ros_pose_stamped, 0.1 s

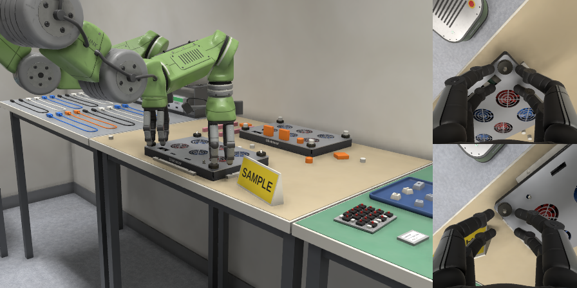R 473 -144 56, 2 -1 -100, 61 79 0, 31, tips 18 -24 147, 18 24 147, -18 23 147, -18 -24 146. L 476 123 48, 2 -2 -100, 71 70 0, 32, tips 19 24 147, 18 -24 147, -18 -23 146, -18 24 147. Base. Camera -273 -943 382, 65 71 -26, 74 -67 1
right_pose: {position: {x: 0.4732, y: -0.1437, z: 0.0563}, orientation: {x: 0.322, y: 0.947, z: -0.003, w: 0.013}}
right_gripper: {position: 0.0312}
right_thumb: {thumb_x: 0.0185, thumb_y: -0.0236, thumb_z: 0.1466}
right_index: {index_x: 0.0184, index_y: 0.0236, index_z: 0.1468}
right_middle: {middle_x: -0.0184, middle_y: 0.0234, middle_z: 0.1467}
right_ring: {ring_x: -0.0184, ring_y: -0.0236, ring_z: 0.1465}
left_pose: {position: {x: 0.4757, y: 0.1225, z: 0.0480}, orientation: {x: 0.385, y: 0.923, z: -0.003, w: 0.014}}
left_gripper: {position: 0.0317}
left_thumb: {thumb_x: 0.0187, thumb_y: 0.0235, thumb_z: 0.1471}
left_index: {index_x: 0.0184, index_y: -0.0241, index_z: 0.1468}
left_middle: {middle_x: -0.0184, middle_y: -0.0233, middle_z: 0.1465}
left_ring: {ring_x: -0.0184, ring_y: 0.0235, ring_z: 0.1466}
base: {forward: 0.0000, left: 0.0000, turn_left: 0.000}

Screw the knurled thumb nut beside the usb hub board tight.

right_pose: {position: {x: 0.4759, y: -0.1352, z: 0.0566}, orientation: {x: 0.071, y: 0.997, z: 0.000, w: 0.012}}
right_gripper: {position: 0.0313}
right_thumb: {thumb_x: 0.0185, thumb_y: -0.0243, thumb_z: 0.1465}
right_index: {index_x: 0.0184, index_y: 0.0245, index_z: 0.1471}
right_middle: {middle_x: -0.0184, middle_y: 0.0228, middle_z: 0.1468}
right_ring: {ring_x: -0.0184, ring_y: -0.0228, ring_z: 0.1466}
left_pose: {position: {x: 0.4798, y: 0.1305, z: 0.0474}, orientation: {x: 0.142, y: 0.990, z: 0.000, w: 0.014}}
left_index: {index_x: 0.0184, index_y: -0.0238, index_z: 0.1468}
left_middle: {middle_x: -0.0184, middle_y: -0.0230, middle_z: 0.1466}
left_ring: {ring_x: -0.0184, ring_y: 0.0230, ring_z: 0.1467}
